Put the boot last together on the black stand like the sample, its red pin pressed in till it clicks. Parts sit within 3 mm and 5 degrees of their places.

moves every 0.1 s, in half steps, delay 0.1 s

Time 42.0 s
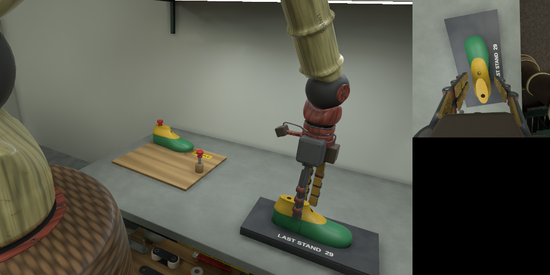C522 R563598397500600500441500419068e504448364

R465438537500502500500
R442450560
R423470581500504500482
R413488593
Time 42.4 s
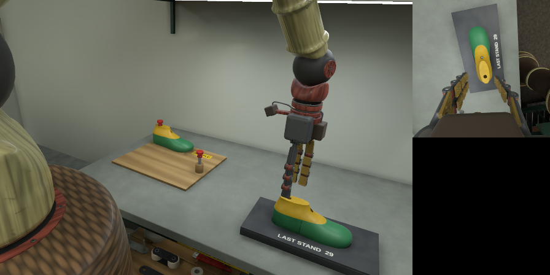C522 R553589408500600500440500420068e495441368

R409494598500504500500
R408498600500504500500
R408496600502504501500
R408496597502504501500
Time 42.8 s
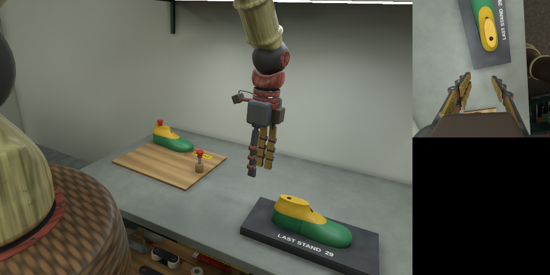C522 R535589429501600499438500422050e485441379

R409496598502504501500
R409498598502504501500
R411498599502504501500
R412500598502504501500
